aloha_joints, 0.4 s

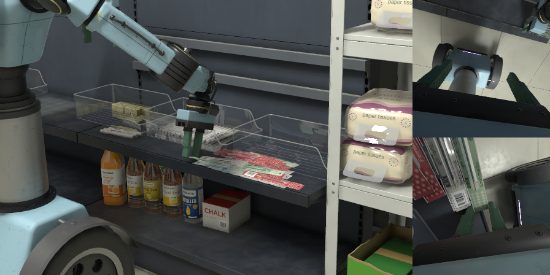R joints 43 29 -64 66 61 -90 -55, 413 -251 28, -31 -4 -95, -95 6 31, 29. L joints 88 6 -83 112 91 -97 107, 288 -50 355, 0 0 -100, 0 -100 0, 110. Torso joints 35. Camera -956 -1504 678, 72 62 -31, 65 -76 -3
[1.541, 0.099, -1.451, 1.960, 1.589, -1.690, 1.861, 1.00, 0.752, 0.513, -1.125, 1.155, 1.067, -1.577, -0.963, 0.26, 0.035]

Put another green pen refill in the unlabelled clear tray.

[1.541, 0.099, -1.451, 1.960, 1.589, -1.690, 1.861, 1.00, 0.752, 0.560, -1.111, 1.259, 1.077, -1.616, -0.918, 0.18, 0.035]
